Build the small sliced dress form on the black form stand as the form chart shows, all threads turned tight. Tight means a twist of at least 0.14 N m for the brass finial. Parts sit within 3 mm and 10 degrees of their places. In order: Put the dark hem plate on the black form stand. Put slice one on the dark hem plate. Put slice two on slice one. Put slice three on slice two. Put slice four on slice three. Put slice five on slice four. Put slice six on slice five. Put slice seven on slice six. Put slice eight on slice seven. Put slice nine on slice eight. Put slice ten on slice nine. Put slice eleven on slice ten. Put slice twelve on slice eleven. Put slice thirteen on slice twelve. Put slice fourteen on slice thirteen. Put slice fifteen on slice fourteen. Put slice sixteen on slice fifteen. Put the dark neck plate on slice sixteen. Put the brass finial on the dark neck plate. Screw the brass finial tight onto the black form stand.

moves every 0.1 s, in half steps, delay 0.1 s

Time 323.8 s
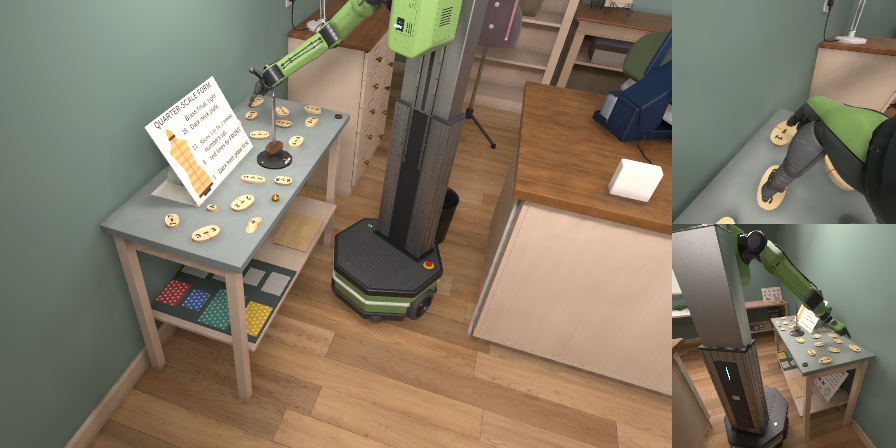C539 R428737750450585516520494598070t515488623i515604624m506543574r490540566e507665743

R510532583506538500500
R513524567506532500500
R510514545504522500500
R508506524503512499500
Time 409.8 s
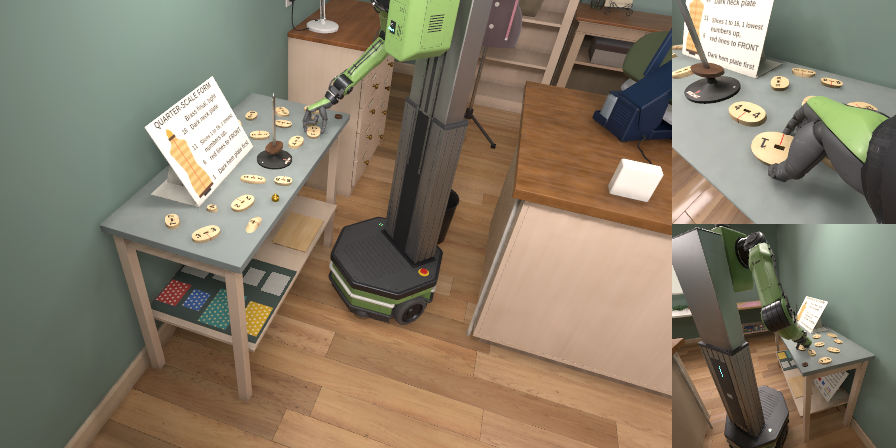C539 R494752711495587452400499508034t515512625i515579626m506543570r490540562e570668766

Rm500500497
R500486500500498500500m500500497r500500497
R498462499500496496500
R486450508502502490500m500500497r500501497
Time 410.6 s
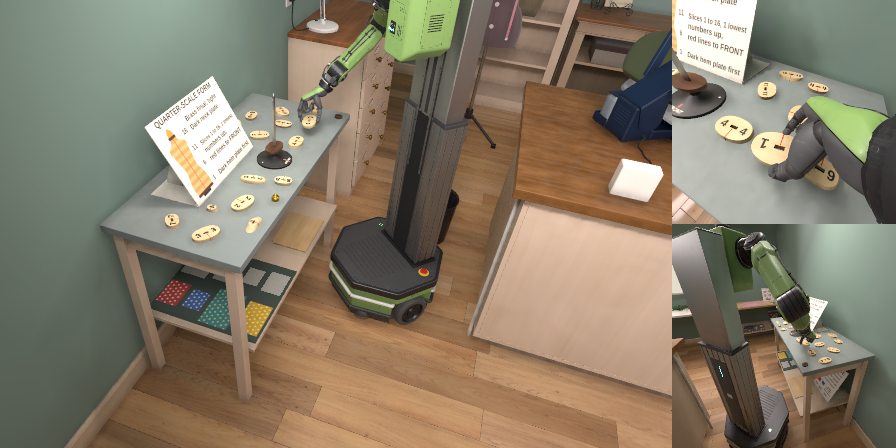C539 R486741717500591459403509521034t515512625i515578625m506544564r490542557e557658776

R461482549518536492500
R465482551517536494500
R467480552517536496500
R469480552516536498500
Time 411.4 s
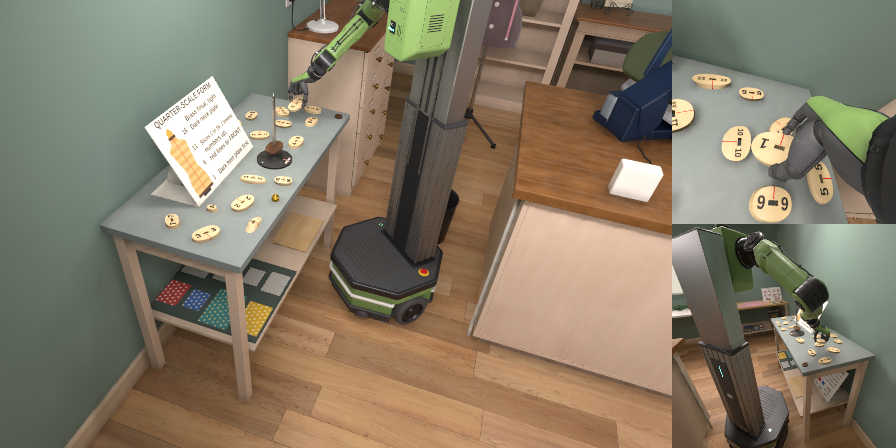C539 R474733740488598484427502568034t515512625i515578625m506544563r490542556e544653780

R488474553517536507500t502513499m500501500r500501499
R490472554517536507500
R494472554516536508500
R499470553516536508500
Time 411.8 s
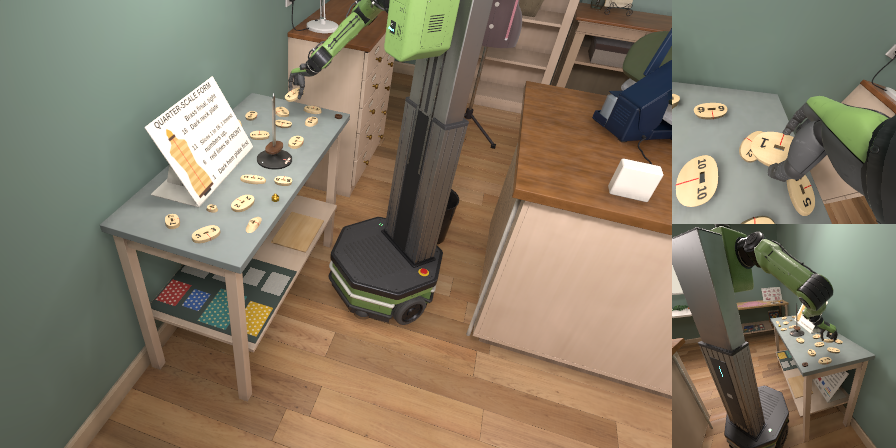C539 R471728752481598499447491584035t516512625i515578625m506545563r490543555e540651780

R501470552518534509500
R504468551517534511500
R506468550517534511500
R511468549519534512500
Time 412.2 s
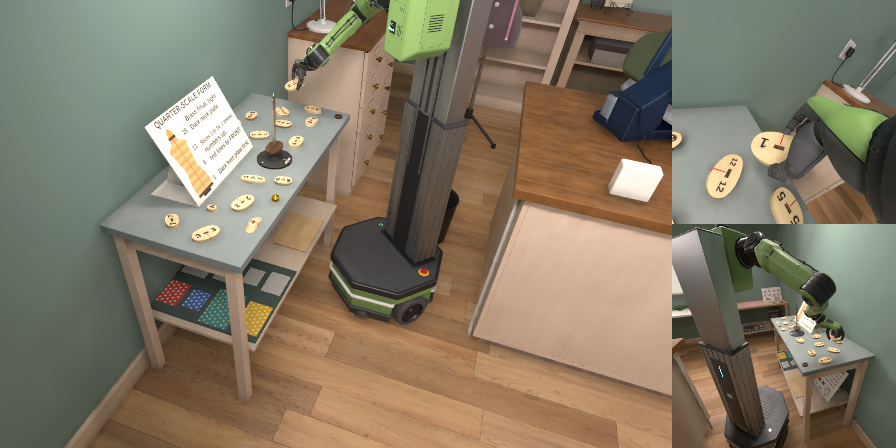C539 R472722763476596516471477593035t516512625i515578625m506545563r490543555e537650780

R513468548519534512500
R516466547518532514500
R519466544518532514500
R522470538517530511500
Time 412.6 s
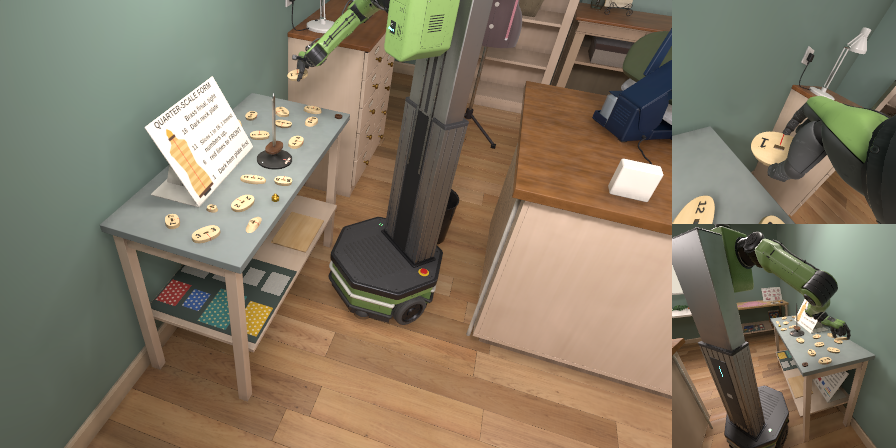C539 R475715774473590534495464593035t516512625i515578625m506545563r490543555e536649780

R517476528514524508500
R512484520510514506500
hold
R501498503502502501500
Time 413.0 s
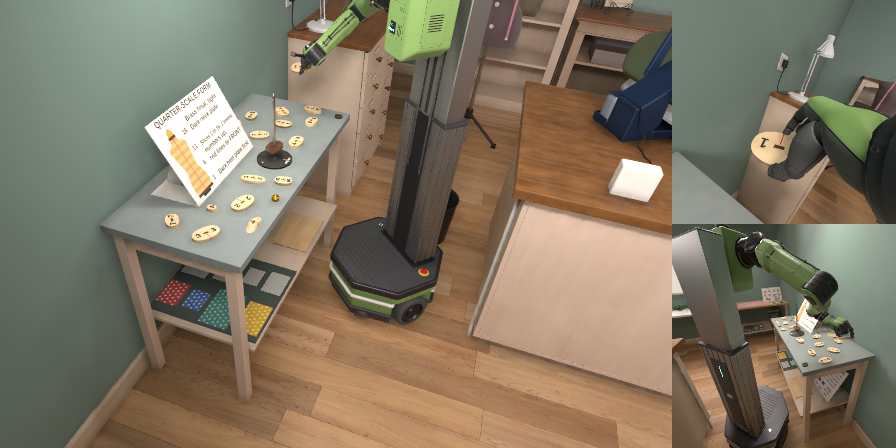C539 R478711778473586543508457590035t516512625i515578625m506545563r490543555e536649780

hold
Rt500513499i501488499
R501496498
R501484498e500484500
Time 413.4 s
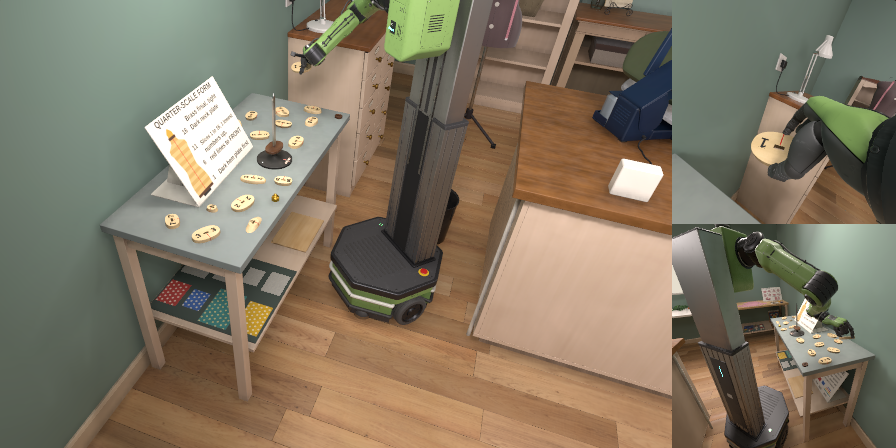C539 R477711778474586544508457590035t516512625i515579626m506545563r490543555e535649780

R500468500e500466500
R500452500e499452502
R502442501e497446503
R502440501e497446503
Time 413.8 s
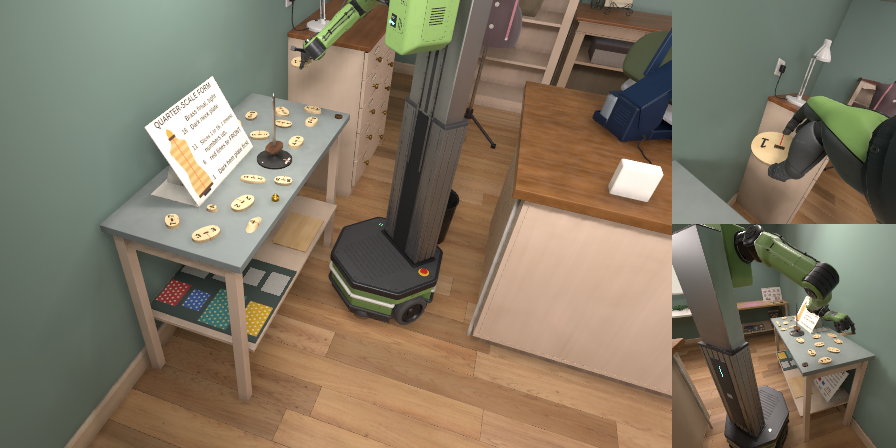C539 R478703778473586544508456590035t515512625i515579626m506545563r490543555e535641780

R500448500e497450501
R499450502e499452502
R499452502e500452500
R500456500e500454500
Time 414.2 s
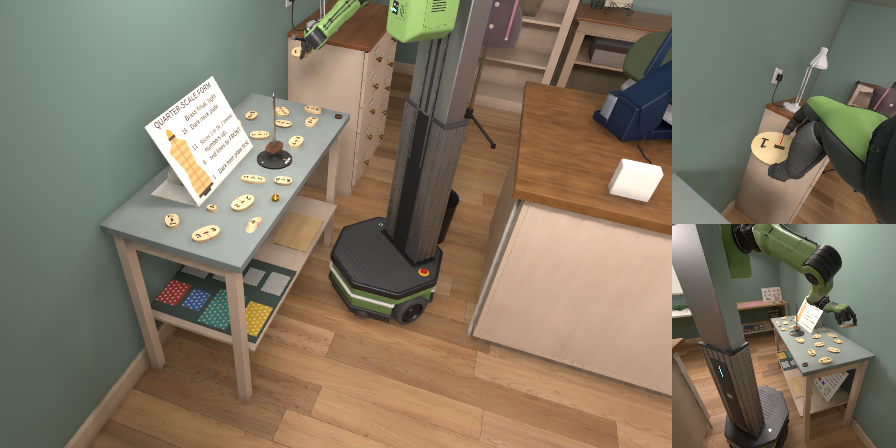C539 R477692778473585544508456589035t515512625i515579626m506545563r490543555e535631780

R500468500e504462500
R502484501
hold
hold
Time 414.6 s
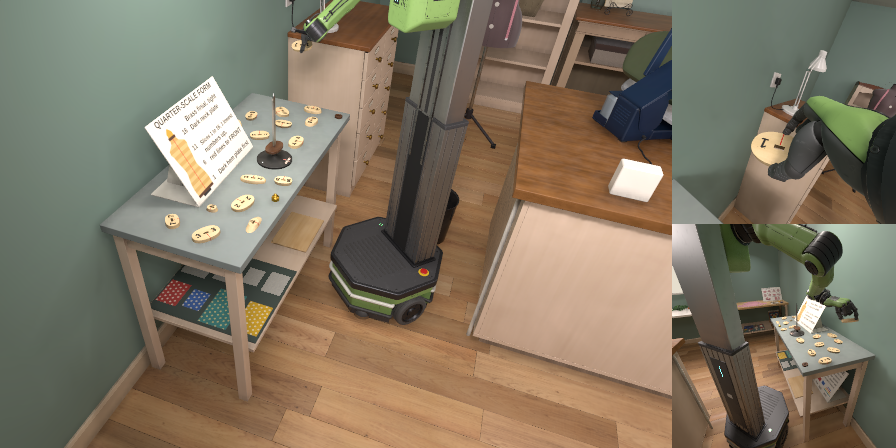C539 R478688778474586544508457590035t515512625i515579626m506545563r490543555e535626780

hold
hold
R499498497
B500500505
B500500516
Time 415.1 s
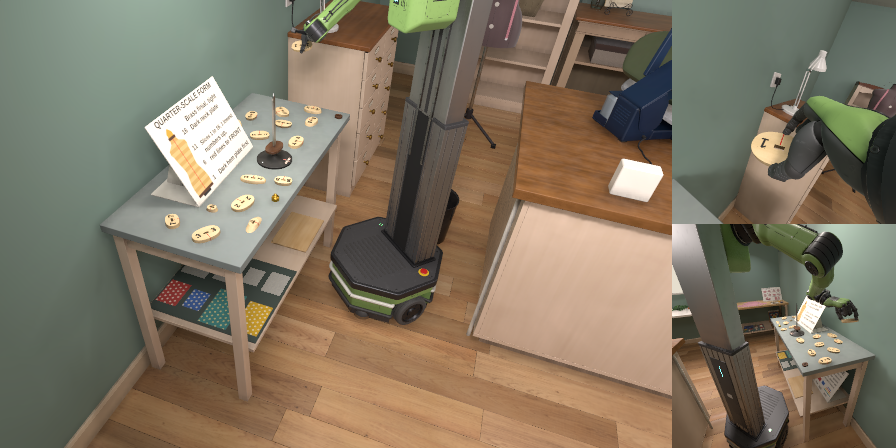C539 R477688778473586544508457590035t515512625i515579626m506545563r490543555e535626780

B500500530
B500500543
R497498497 B500500553
R497498497500498500500 B500500562
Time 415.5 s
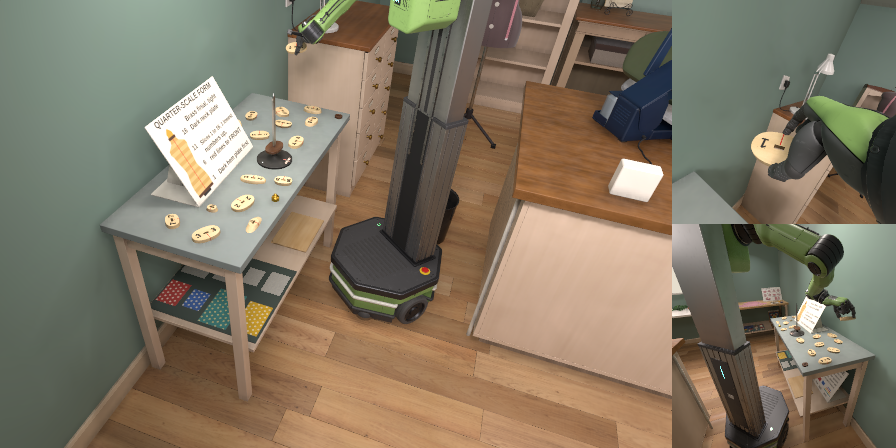C539 R469688768470586541500457590035t515512625i515579626m506545563r490543555e524626773

B500500569
B500500575
B500500579
B500500581
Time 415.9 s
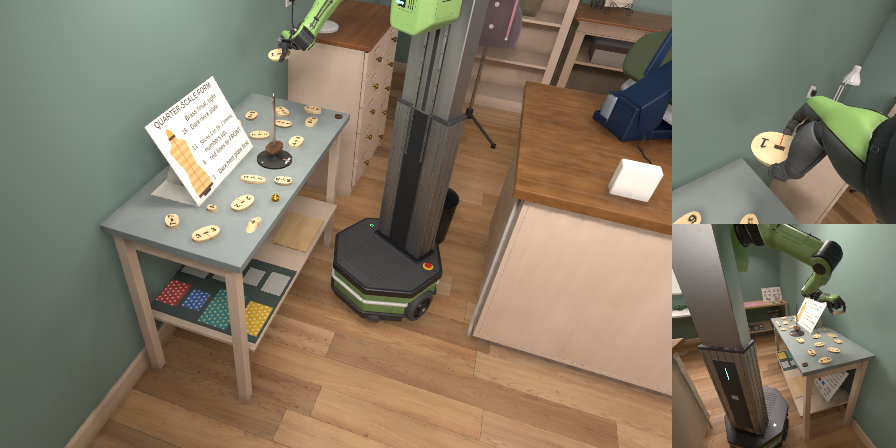C539 R452688742462586534481457588035t515512625i515579626m506545563r490543555e505626758

B500500582
R501498498 B500500580
B500500577
B500500571
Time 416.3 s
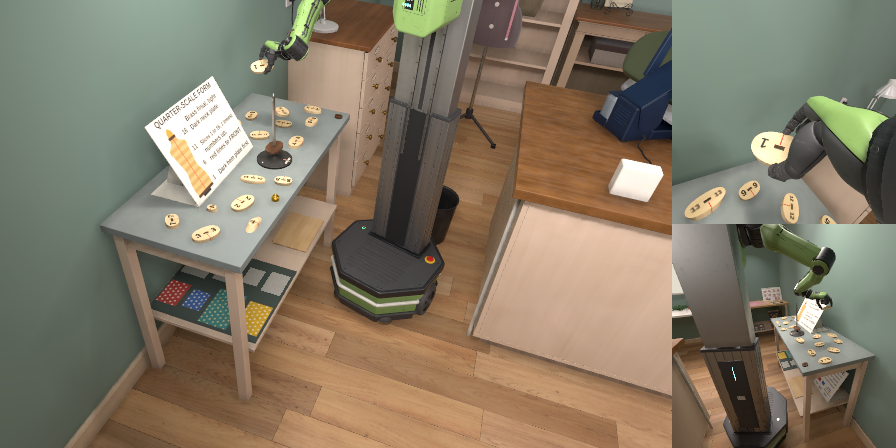C539 R441688709455586524461457581035t515512625i515579626m506545563r490543555e488626737

B500500563
R502500501 B500500554
B500500544
B500500532
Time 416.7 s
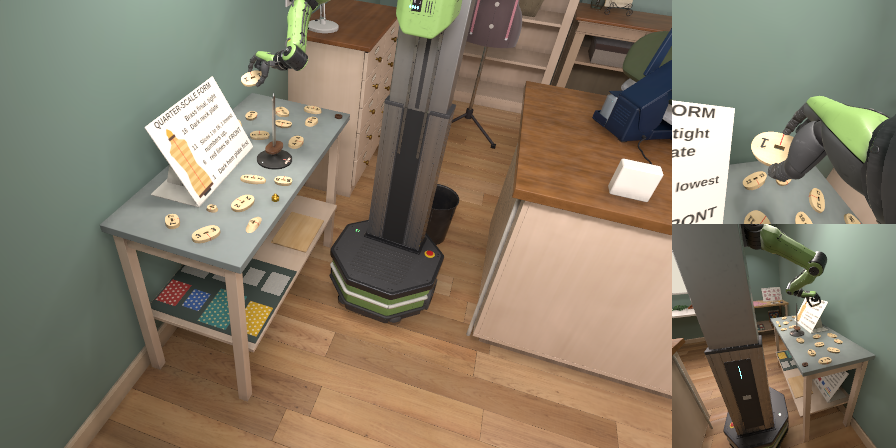C539 R438688683452586516447457573035t515512625i515579626m506545563r490543555e480626720

R501500503 B500500520
hold
R501500503 B503500501
B508500499
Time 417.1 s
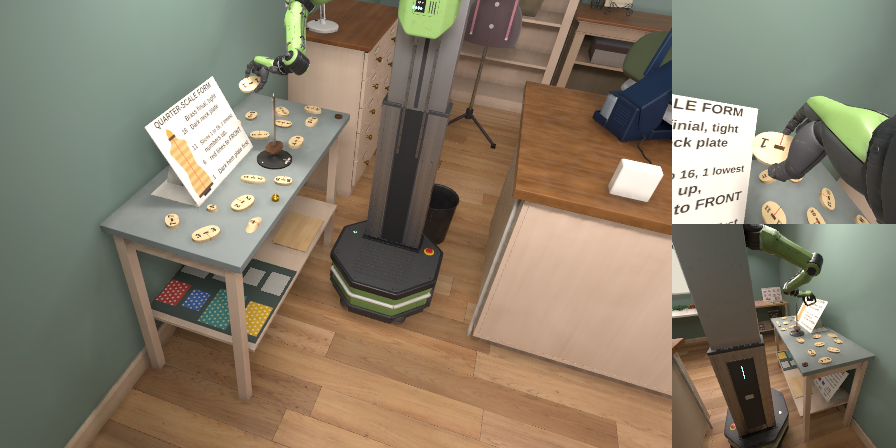C539 R438688675451586513444457571035t515512625i515579626m506545563r490543555e478626716

B515500499
B521500499
B526500500
B531500500
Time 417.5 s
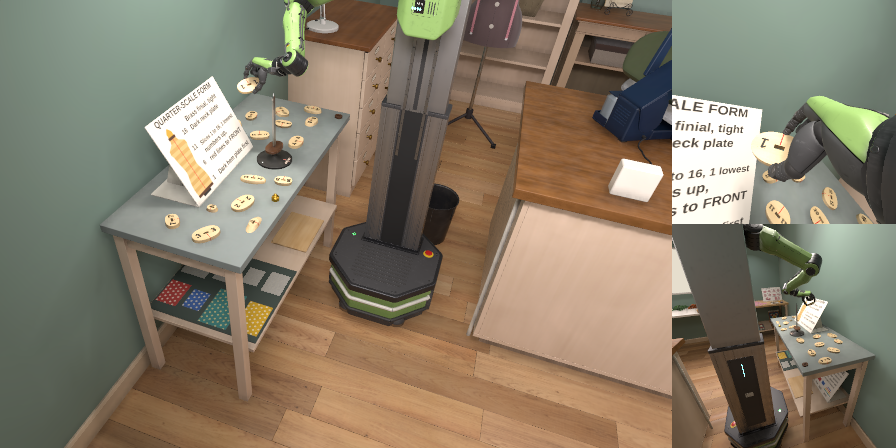C539 R436688670451586513444457571035t515512625i515579626m506545563r490543555e476626709

R500500500500502500500 B537500500
B542500500
B547500500
B552500501
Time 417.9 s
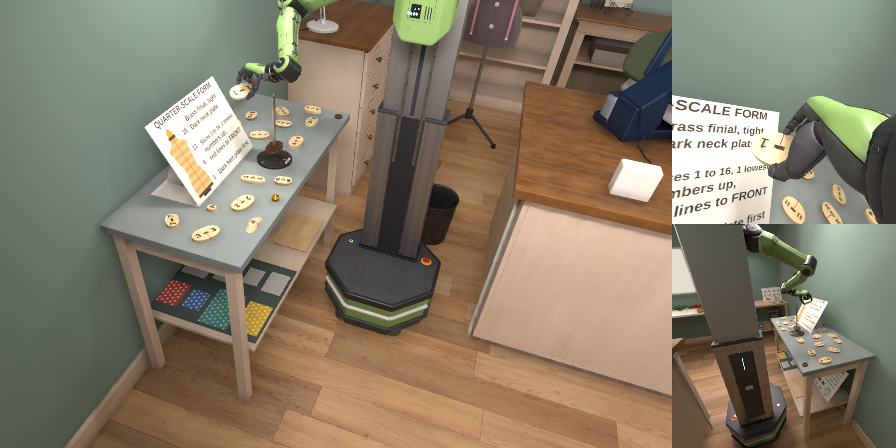C539 R431688655451586513444457571035t515512625i515579626m506545563r490543555e471626693

B556500501
B559500500
B563500500
B566500500
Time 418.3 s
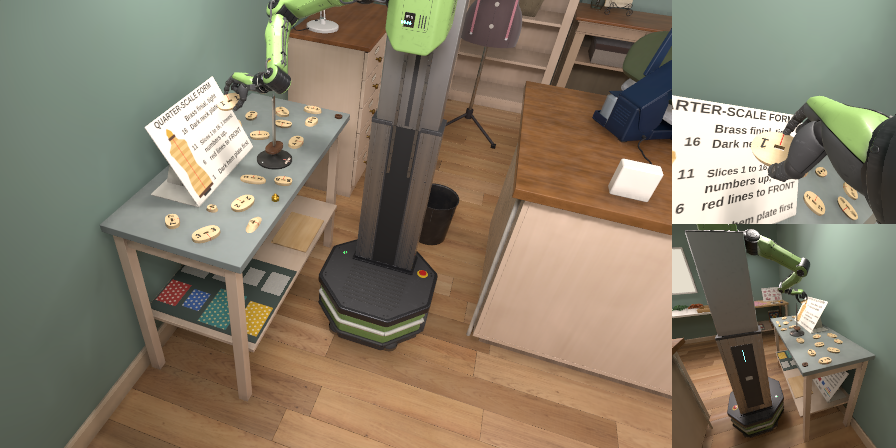C539 R423688632451586513444457571035t515512625i515579626m506545563r490543555e463626670

B570500500
B572500500
B574500500
B575500501
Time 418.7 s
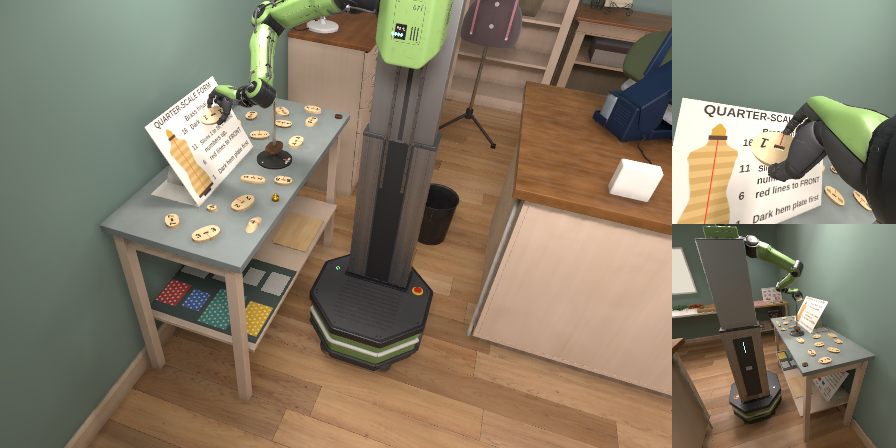C539 R414688605451586513444457571035t515512625i515579626m506545563r490543555e453626642

B578500501
B578500500
B578500500
B578500500
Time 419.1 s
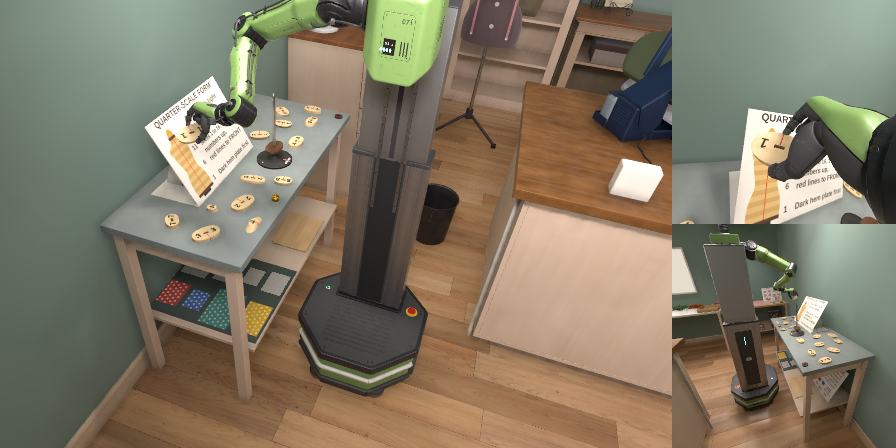C539 R403688574451586513444457571035t515512625i515579626m506545563r490543555e443626611

B578500500
B576500500
B575500501
B573500501
